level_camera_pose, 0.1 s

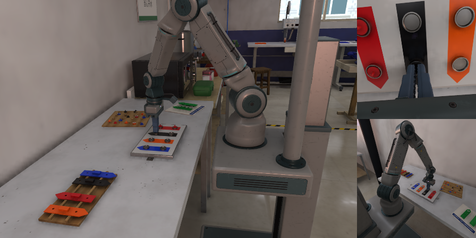R -115 462 1087, -2 100 0, -21 0 -98, 3. Base. Camera 499, -1 36 93, 100 3 0
R471615522498600500479500402003 B500500500

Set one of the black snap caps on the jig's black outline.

R471616522498600500479500402014
